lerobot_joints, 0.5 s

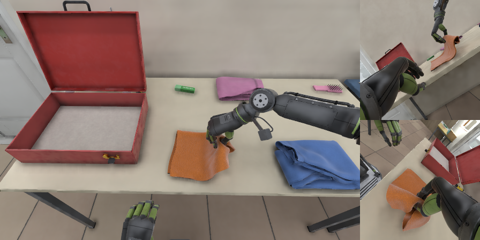R joints 79 47 -95 95 111 -51 -53, 452 -128 94, 0 1 -100, 1 100 1, 4, tips 15 29 124, 21 48 125, 5 48 126, -12 47 122, -28 49 109. L joints 5 42 -97 126 -83 -85 97, 241 77 43, 71 -13 -69, -69 11 -72, 18, tips 15 -31 124, 21 -63 125, 4 -63 125, -13 -64 122, -28 -66 109. Torso joints 425. Base. Head 0 48. Camera 100 0 613, 67 0 -74, 0 -100 0
{"right_j1.pos": 78.6, "right_j2.pos": 47.1, "right_j3.pos": -95.1, "right_j4.pos": 95.3, "right_j5.pos": 110.9, "right_j6.pos": -51.0, "right_j7.pos": -53.3, "right_grip.pos": 5, "right_thumb_x.pos": 15.1, "right_thumb_y.pos": 28.8, "right_thumb_z.pos": 123.7, "right_index_x.pos": 21.5, "right_index_y.pos": 48.3, "right_index_z.pos": 125.0, "right_middle_x.pos": 4.5, "right_middle_y.pos": 48.0, "right_middle_z.pos": 125.6, "right_ring_x.pos": -12.3, "right_ring_y.pos": 47.3, "right_ring_z.pos": 121.6, "right_little_x.pos": -27.8, "right_little_y.pos": 49.5, "right_little_z.pos": 109.5, "left_j1.pos": 5.3, "left_j2.pos": 42.1, "left_j3.pos": -97.5, "left_j4.pos": 126.0, "left_j5.pos": -83.3, "left_j6.pos": -84.8, "left_j7.pos": 96.5, "left_grip.pos": 18, "left_thumb_x.pos": 15.3, "left_thumb_y.pos": -30.6, "left_thumb_z.pos": 124.0, "left_index_x.pos": 21.0, "left_index_y.pos": -63.1, "left_index_z.pos": 125.2, "left_middle_x.pos": 3.8, "left_middle_y.pos": -63.4, "left_middle_z.pos": 125.1, "left_ring_x.pos": -12.6, "left_ring_y.pos": -63.5, "left_ring_z.pos": 121.9, "left_little_x.pos": -28.0, "left_little_y.pos": -65.5, "left_little_z.pos": 108.8, "t1.pos": 425.4, "forward.pos": 0.0, "left.pos": 0.0, "turn_left.pos": 0.0, "pan.pos": 0.1, "tilt.pos": 47.9}

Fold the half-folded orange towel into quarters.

{"right_j1.pos": 84.4, "right_j2.pos": 40.9, "right_j3.pos": -99.1, "right_j4.pos": 96.0, "right_j5.pos": 103.0, "right_j6.pos": -55.0, "right_j7.pos": -40.7, "right_grip.pos": 0, "right_thumb_x.pos": 21.0, "right_thumb_y.pos": 71.1, "right_thumb_z.pos": 102.3, "right_index_x.pos": 17.4, "right_index_y.pos": 23.7, "right_index_z.pos": 111.1, "right_middle_x.pos": 5.2, "right_middle_y.pos": 34.5, "right_middle_z.pos": 117.8, "right_ring_x.pos": -12.3, "right_ring_y.pos": 47.1, "right_ring_z.pos": 121.6, "right_little_x.pos": -27.8, "right_little_y.pos": 49.4, "right_little_z.pos": 109.5, "left_j1.pos": 5.3, "left_j2.pos": 42.1, "left_j3.pos": -97.5, "left_j4.pos": 126.0, "left_j5.pos": -83.3, "left_j6.pos": -84.8, "left_j7.pos": 96.6, "left_grip.pos": 19, "left_thumb_x.pos": 15.4, "left_thumb_y.pos": -30.4, "left_thumb_z.pos": 124.0, "left_index_x.pos": 21.0, "left_index_y.pos": -63.2, "left_index_z.pos": 125.1, "left_middle_x.pos": 3.9, "left_middle_y.pos": -63.2, "left_middle_z.pos": 125.1, "left_ring_x.pos": -12.6, "left_ring_y.pos": -64.0, "left_ring_z.pos": 121.9, "left_little_x.pos": -27.9, "left_little_y.pos": -65.6, "left_little_z.pos": 108.7, "t1.pos": 425.4, "forward.pos": 0.2, "left.pos": 0.0, "turn_left.pos": 0.0, "pan.pos": 0.1, "tilt.pos": 47.9}
